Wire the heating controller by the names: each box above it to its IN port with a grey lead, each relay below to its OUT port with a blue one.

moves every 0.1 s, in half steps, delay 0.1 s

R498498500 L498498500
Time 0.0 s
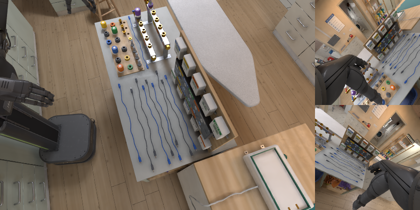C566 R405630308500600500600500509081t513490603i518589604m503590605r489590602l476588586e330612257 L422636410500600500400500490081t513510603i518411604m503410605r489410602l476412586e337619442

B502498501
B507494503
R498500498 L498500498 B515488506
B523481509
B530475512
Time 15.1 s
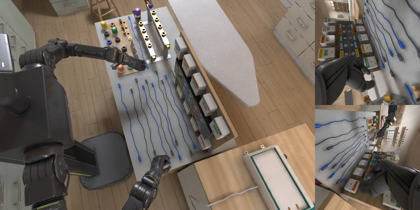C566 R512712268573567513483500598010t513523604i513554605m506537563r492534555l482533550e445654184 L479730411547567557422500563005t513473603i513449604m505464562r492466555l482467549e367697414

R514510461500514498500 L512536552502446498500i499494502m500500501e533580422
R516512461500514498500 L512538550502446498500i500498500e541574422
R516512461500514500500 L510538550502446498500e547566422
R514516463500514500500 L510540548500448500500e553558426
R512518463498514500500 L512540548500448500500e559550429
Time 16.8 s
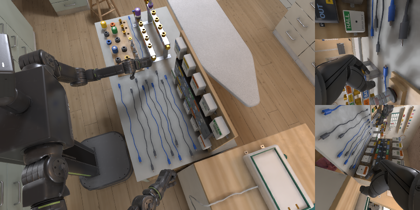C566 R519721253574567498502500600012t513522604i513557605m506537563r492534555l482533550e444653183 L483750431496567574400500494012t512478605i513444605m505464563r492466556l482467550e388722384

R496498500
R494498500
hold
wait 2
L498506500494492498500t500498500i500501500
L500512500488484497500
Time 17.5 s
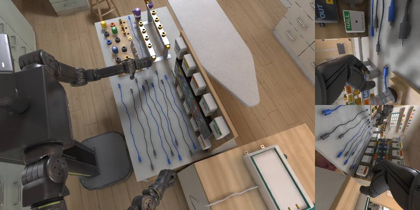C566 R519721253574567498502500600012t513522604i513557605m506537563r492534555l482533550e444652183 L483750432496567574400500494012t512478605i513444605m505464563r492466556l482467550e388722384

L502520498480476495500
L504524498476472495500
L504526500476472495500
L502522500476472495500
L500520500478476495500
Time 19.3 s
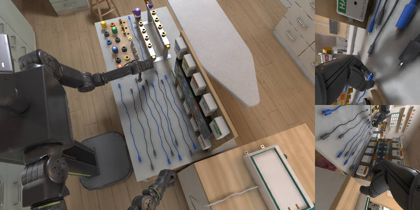C566 R519721253574567498502500600012t513522604i513557605m506537563r492534555l482533550e444652183 L484762430481584551406500465009t512476604i513445605m505464563r492466556l482467550e399723377

hold
L498502502498500500500t501495500i501506500
L498504502500500500500t501495500i501506500
Lt501499500i501504500
L496504500t501492497i502509497m500500499r500500499l501500499
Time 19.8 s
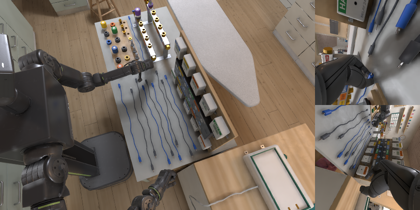C566 R519721253574567498502500600012t513522604i513557605m506537563r492534555l482533550e444652183 L484762430481584552407501464003t512471605i513449606m505464563r492466556l482467550e399723377

L496502500498500500500t502484493i503516493m500500497r500500497l501500498
L496492498t502478491i504522490
L500478492t502480492m500500497l500500498
L505468476m500500497r500500498l500500498e500496510
L514464453t502486495i502516494r500500498e504496506
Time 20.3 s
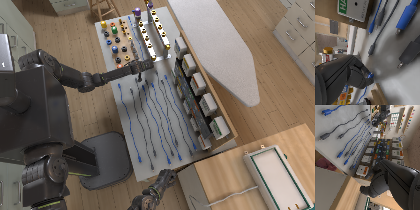C566 R519721253574567498502500600012t513522604i513557605m506537563r492534555l482533550e444652183 L484761430481584551407500464000t512469604i514450606m505464560r492466553l482467548e399723377

L525474427t501491497i501511496m500500497r500500498l501500498e510498502
L532486405498500500500r500500498e519500487
L539496390496502500500t501490497m500500497r500500498l500500498e529502471
L543500382492502498500t502487496i503513495r500500498e534502454
L547498378488504497500t502485495i503515494m500500498r500499498l500500498
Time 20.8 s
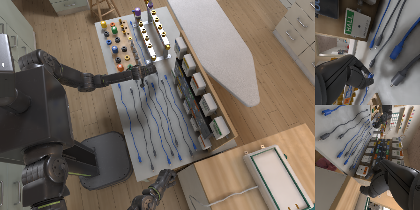C566 R519721253574567498502500600012t513522604i513557605m506537563r492534555l482533550e444652183 L489756415481584551406500465001t512470604i513450606m505463556r492466550l483467545e401723376

L549498376486504495500t503482493i503517493m500499498l500499498
R496498500 L549498376484504495500t502484494i501515494r500499499
L549498376484504495500t502487495i501513495r500499499
L551496378484506495500t502489496i501511496m500499499l500499499e544490456
L551496378484506495500t502487496i502513496e547484480
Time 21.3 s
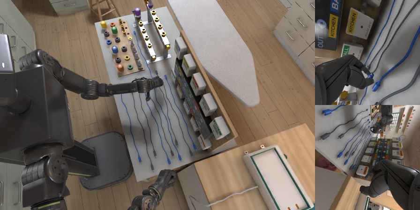C566 R519721253574567498502500600012t513522604i513557605m506537563r492534555l482533550e444652183 L499756390484589543406500467002t512470604i513450605m506462553r492465548l482466543e409722364

L551496378484506495500t502484495i502515495r499499499l500499500e550478490
L551496380484506495500t502482493i502517493e556472496
L551496380484506495500t502481493i503519492e562466497
L551496380484506495500t503479491i504521490e568460497
L551496380486504495500e576452491
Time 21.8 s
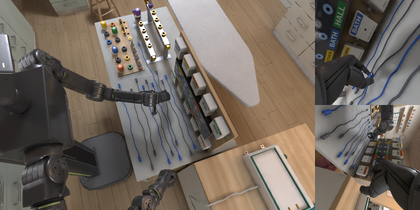C566 R519721253574567498502500600012t513522604i513557605m506537563r492534555l482533550e444652183 L511756364489593534404500471002t513470604i514450606m506462552r491464547l482465543e419718360

L551498382i497521490e579444480
L549500390492502498500t508480492i500521490e581438468
L544506400e574436455
L536512418e564438449
L529518435e552444446
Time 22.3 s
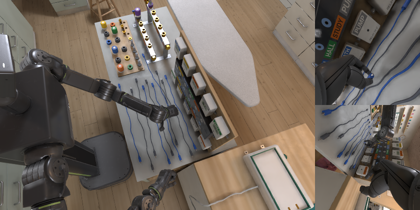C566 R519721253574567498502500600012t513522604i513557605m506537563r492534555l482533550e444652183 L521756342492595529404500473001t510469604i515451606m506462552r491464547l482465543e435707356

L520522455e538454452
L511522473500500498500t508479491e524466461
L503516488
Lt508482493i500518492
Lt507488496i499512495
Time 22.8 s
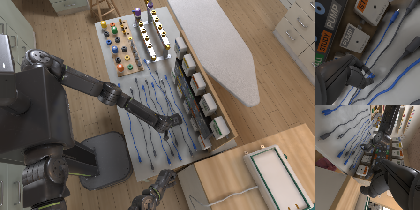C566 R519721253574567498502500600012t513522604i513557605m506537563r492534555l482533550e444652183 L526761331492595529404500473001t512470604i516451606m506462552r491464547l482465543e442699347

Lt505489497i498511496
Lt504487496i498514495
Lt503485494
Lt502490496i502509497
Lt501491497i501508497
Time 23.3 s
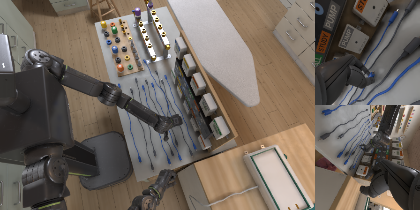C566 R519721253574567498502500600012t513522604i513557605m506537563r492534555l482533550e444652183 L526761331492596529404500473002t515470605i513450606m506462552r491464547l482465543e442698347

R494496500 Lt500497499i500503499
R494496502 L496496502t500501500i499500500
R497500512 L496484504t500502500i500499500e507494518
R499506526 L494470508t500502500i500499500e509494534
R502512548 L489450519t500502500i500498500e509494562
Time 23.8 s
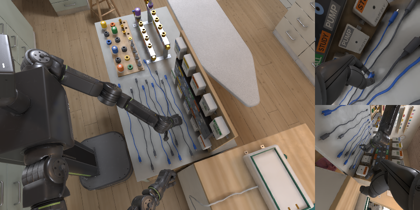C566 R519721253574567498502500600012t513522604i513557605m506537563r492534555l482533550e444652183 L526761331492596528404500473005t515472605i513448606m506462552r491464547l482465543e442699347

R503514566 L479438533t500505500i500495500m500500501r500501501l500501501e506492584
R504520586 L466430554t499506500m500501505r500502503l500500502e505480618
R505522602500502500500 L453428572500502500500t498504500m500501504r500502505l500501503e521436649
R505526614500510500500 L442436591504504502500m500501506l501502504e525398661
R505526620500520498500 L432448603512506503500m500499503l501502504e521376649
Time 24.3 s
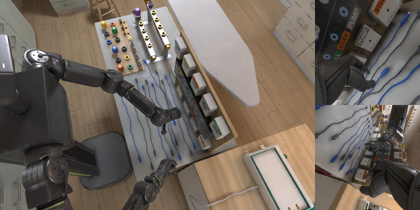C566 R520725267574567498503500600012t513522604i513557605m506537563r492534555l482533550e449667187 L523749338494596528404502473012t514478605i513443606m506463556r491466550l481465545e444695367

R505526620500534498500 L427460611518508507500m500499503r500500502l500500502e507382624
R505526618500544498500 L427466609524512507500m500500502l500500502e495398602
R505526614500550500500 L429472607526514507500m500500502r500500502e486410587
R507528614500552500500 L431476605528516507500e477424577
R507528614500552500500e519604665 L433478605528516507500m500500501r500500502l501500501e471430571
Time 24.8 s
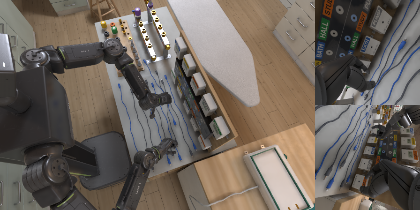C566 R522731290572567482524500597012t513522604i513557605m506537563r492534555l482533550e456696207 L509740358495591541402503481013t513478605i513443606m506463560r491466554l482467549e445674393

R507530614500552498500e516584671 L435480605528516505500e465440568
R507530614500552498500 L435482605528516505500e457448566
R507532612500552498500 L435482605528516505500m500501501e451456564
R507534612500550498500e486538687 L432484603528516505500e445464563
R507538608498550498500e478520687 L432488601528516505500e441472559
